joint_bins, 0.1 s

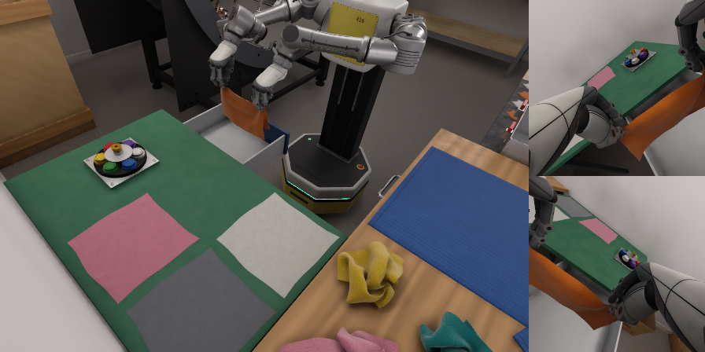R joints 58 48 -41 114 45 -95 61, 691 -191 973, 2 1 -100, 100 0 2, 0, tips 18 45 133, 26 60 135, 6 58 134, -12 47 60. L joints 93 40 -75 85 -114 72 -116, 698 9 973, 2 0 -100, -100 7 -2, 0, tips 18 -47 133, 26 -60 136, 6 -57 134, -11 -47 60. Torso joints 629. Base. Camera 1431 614 1593, -55 -43 -71, -66 75 6

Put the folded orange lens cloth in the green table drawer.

123 133 130 135 129 128 128 0 128 128 128 128 128 128 128 128 128 128 128 128 129 125 127 132 126 131 135 0 128 128 128 128 128 128 128 128 128 128 128 128 128 128 128 128
